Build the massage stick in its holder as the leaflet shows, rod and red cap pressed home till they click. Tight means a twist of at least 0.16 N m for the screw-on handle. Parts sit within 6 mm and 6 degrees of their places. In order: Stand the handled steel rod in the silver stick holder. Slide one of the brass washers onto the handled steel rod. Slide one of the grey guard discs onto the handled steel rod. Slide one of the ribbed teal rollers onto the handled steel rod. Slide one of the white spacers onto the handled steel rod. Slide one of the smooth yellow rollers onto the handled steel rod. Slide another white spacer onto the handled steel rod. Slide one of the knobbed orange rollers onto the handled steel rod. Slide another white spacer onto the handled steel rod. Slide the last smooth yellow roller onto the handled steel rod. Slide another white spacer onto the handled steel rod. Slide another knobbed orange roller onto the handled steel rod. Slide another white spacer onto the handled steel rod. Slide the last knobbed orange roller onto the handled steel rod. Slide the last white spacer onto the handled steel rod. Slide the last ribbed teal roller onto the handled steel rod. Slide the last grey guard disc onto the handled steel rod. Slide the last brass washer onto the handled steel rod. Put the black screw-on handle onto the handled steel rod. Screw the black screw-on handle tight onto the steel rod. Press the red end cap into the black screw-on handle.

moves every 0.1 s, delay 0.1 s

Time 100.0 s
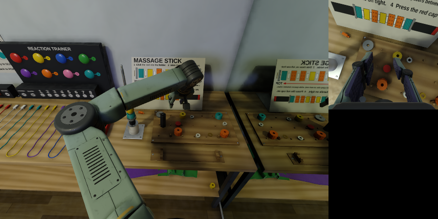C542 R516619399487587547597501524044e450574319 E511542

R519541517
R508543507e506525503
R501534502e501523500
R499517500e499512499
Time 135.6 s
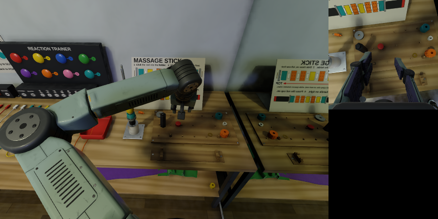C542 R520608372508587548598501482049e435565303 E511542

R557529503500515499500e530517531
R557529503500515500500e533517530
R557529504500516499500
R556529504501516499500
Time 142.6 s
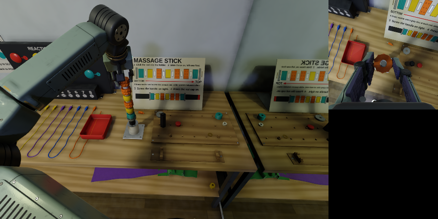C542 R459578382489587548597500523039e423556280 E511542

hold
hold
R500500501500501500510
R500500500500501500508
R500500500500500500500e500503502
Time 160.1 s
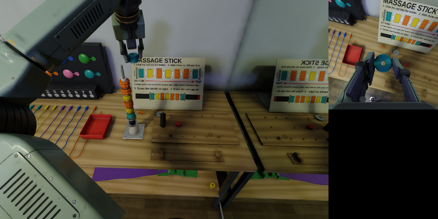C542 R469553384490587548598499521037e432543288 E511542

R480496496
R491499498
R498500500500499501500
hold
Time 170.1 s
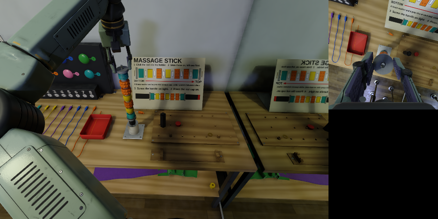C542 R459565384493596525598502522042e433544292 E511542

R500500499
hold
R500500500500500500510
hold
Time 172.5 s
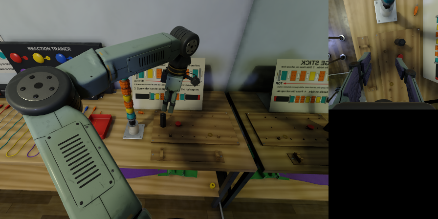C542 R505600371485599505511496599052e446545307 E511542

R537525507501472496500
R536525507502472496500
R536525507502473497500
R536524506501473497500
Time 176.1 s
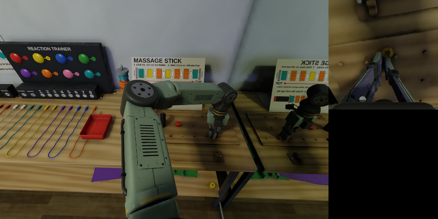C542 R558651375500600500402500522004e482567333 E511542

R496501490500522500500
R496501491500522500500
R497501491500521500500
R496501492499520500500
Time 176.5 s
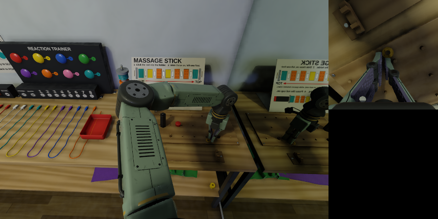C542 R557651371500600501415500552005e479567332 E511542

R494501491499520500500
R494501493500514500500
R496500495500508500500
R499498498
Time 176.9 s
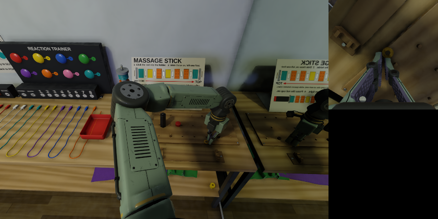C542 R555651368500600500430500571005e475567331 E511542

R502496499
R502496500500500500500
hold
hold
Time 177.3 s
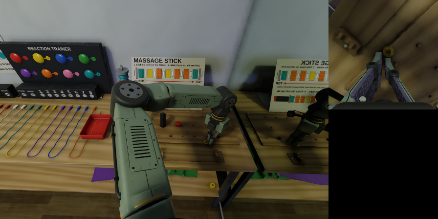C542 R555650367500600500431500572005e475566331 E511542

hold
R499497498499507503528
R497495496498514506500
R495496495498519509500
R493499495498522510500
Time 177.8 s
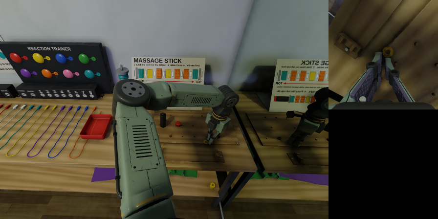C542 R555649366496600499438499579008e477565331 E511542

R492500496499525511500
R491499497500525511500
R492498498501524511500
R492499500502523510500
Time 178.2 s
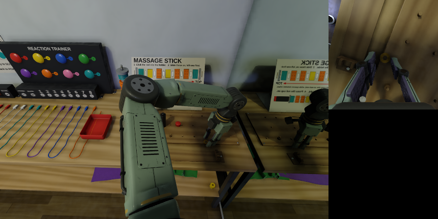C542 R551648364481598501470493595033e482562332 E511542

R494503500502520508500
R495505501502514506500
R497507501501508504500
R499507500
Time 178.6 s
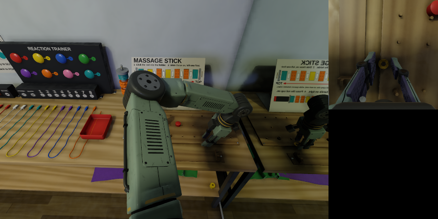C542 R548649364470595511500488599033e486560333 E511542

R500505499
hold
hold
R500501500500500500483
hold
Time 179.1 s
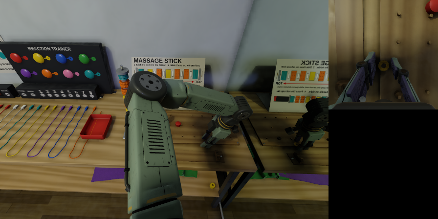C542 R548651365469594512502488599033e486561333 E511542

hold
hold
hold
hold
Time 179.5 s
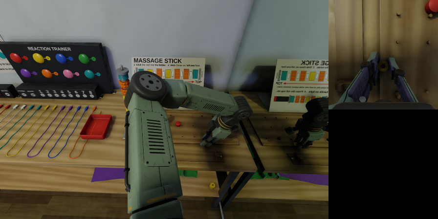C542 R548651365469594513502487599022e486560333 E511542

hold
hold
R498484500
R494465501499501500500
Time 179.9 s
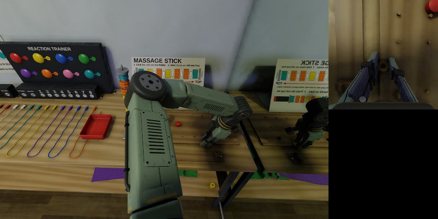C542 R548650364469594513503488599021e486560333 E511542

R482452504500507500500
R470449507500513500500e463480484
R462450509499516500500e453487480
R457452510499518501500e450495478
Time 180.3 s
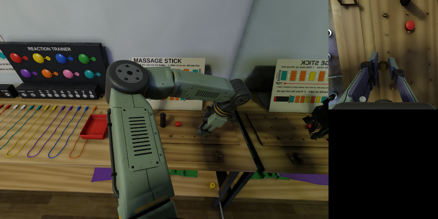C542 R539630366472594517516487598021e477551328 E511542

R456453510499519501500e453497476
R456453511499518501500e458492473
R455453511499518501500
R455452511500519501500
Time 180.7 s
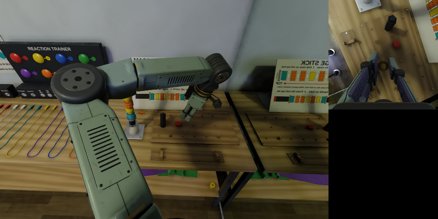C542 R520610371477595523542489590021e456548317 E511542

R455453511500519501500
R455452511499519501500
R455452510499518500500
R455452510500518500500
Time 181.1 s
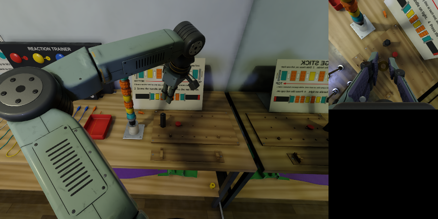C542 R501589375483595528566490575021e443543303 E511542

R455453510500519501500
R456453511500519501500
R456454511500521501500
R456456510500521501500
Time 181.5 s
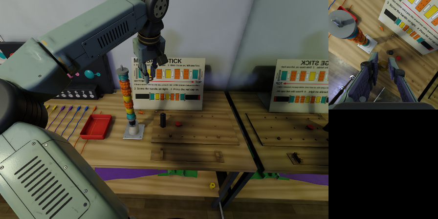C542 R482568379492595531584490553021e436542293 E511542

R457465510500516501500
R460477510500509501500
R464487509500506501500
R471494506500504501500
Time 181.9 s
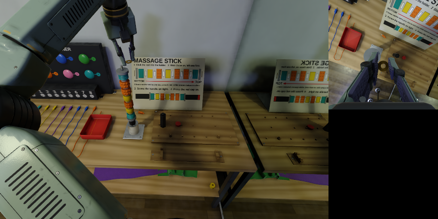C542 R464555383498595532593490535021e434541290 E511542

R484498504
R495500502
R501500501500500500500
R501500500
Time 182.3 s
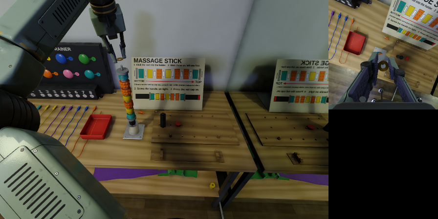C542 R458554384498595532594491532021e434541290 E511542

R500502500
R500509500
R500516501
R500518501
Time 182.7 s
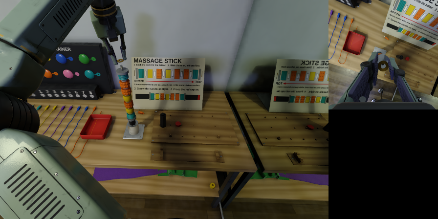C542 R458557384498595532594491532021e434542290 E511542

R500516501499501500500
R499511501493501498500
R500507502487501495500
R501504502490501496500
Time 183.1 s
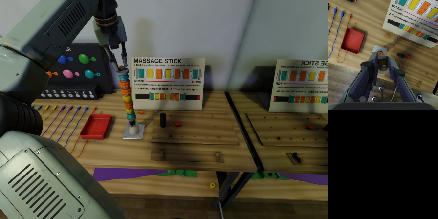C542 R458562384501597525594491532021e433545291 E511542

hold
R500499499
hold
hold
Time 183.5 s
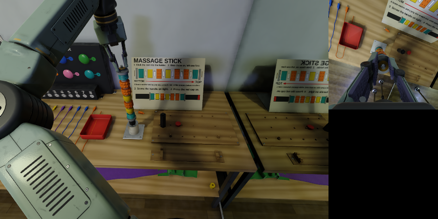C542 R458563385503598520594490532021e436545295 E511542

R500500500500500500518
hold
hold
hold
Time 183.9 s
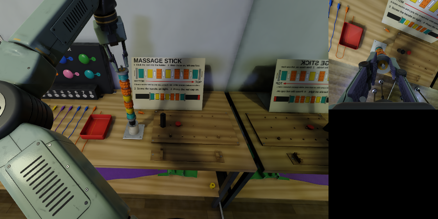C542 R458563385503598520594490532030e436544295 E511542

hold
hold
R501500497
R505497483
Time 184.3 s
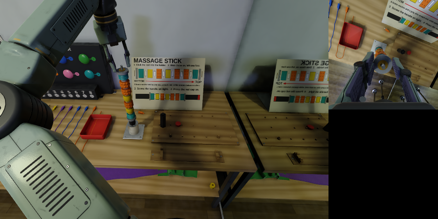C542 R458563385503598520594490532039e436544295 E511542

R511494467
R515495460500498500500
R516498464499494500500
R516504478498484499500
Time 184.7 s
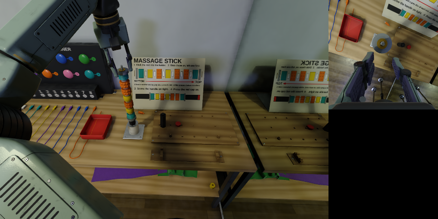C542 R463561371502598520594491534039e431544287 E511542

R515509491498475499500
R515512499498471499500
R514512502498472499500
R514512502498473499500
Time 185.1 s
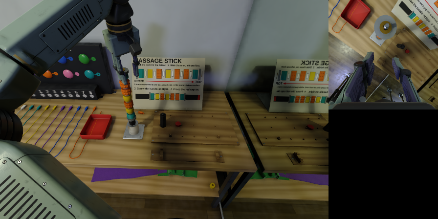C542 R470565368496598518575491565039e431541284 E511542

R514512502498473499500
R514512501499473499500
R514513501499473499500
R514513501499472499500
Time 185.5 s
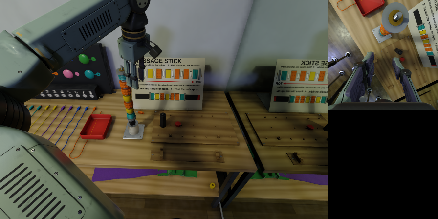C542 R476571368491599513543492590039e434538287 E511542

R514512502499473499500
R513512502499473499500e507506515
R511513503499473499500e506511518
R510515506499473498500
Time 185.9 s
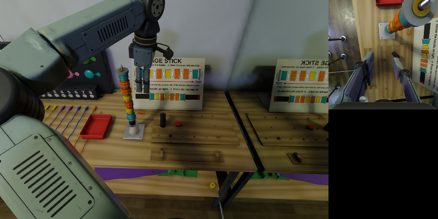C542 R482576369488599507504493600039e438536292 E511542

R507515507500473498500
R506516507500472499500
R505516508500473499500
R505516508501473498500
